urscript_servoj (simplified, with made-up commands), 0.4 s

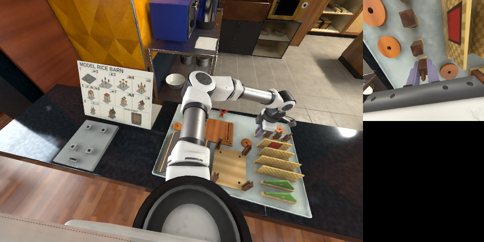R joints -7 94 106 88 86 74 17, 698 -326 37, 0 0 -100, -99 13 0, 17. Torso joints 664. Base. Head 8 52. Camera 244 10 649, 61 9 -79, 14 -99 0
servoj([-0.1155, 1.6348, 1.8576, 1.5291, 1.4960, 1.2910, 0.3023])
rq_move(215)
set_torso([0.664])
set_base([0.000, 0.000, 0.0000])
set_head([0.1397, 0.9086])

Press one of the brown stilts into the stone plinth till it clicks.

servoj([-0.1281, 1.6613, 1.8366, 1.5468, 1.4748, 1.3116, 0.3020])
rq_move(255)
